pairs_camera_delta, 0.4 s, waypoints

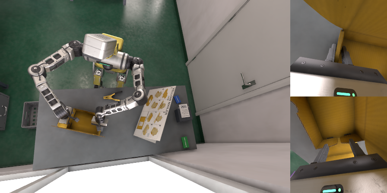R -541 154 1103, -19 30 94, -17 93 -33, 66. L -344 251 1165, -20 71 68, -97 -22 -6, 20. Base. Camera 1268, 19 -29 -94

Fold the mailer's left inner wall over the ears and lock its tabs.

R: position x=-3 y=+3 z=+8 rotation rx=+0.3 ry=+0.3 rz=-0.1 grip=+1 | L: position x=-1 y=+9 z=+5 rotation rx=-0.5 ry=+3.2 rz=-0.6 grip=-9 | base forward=+0 left=+0 turn_left=+0.0
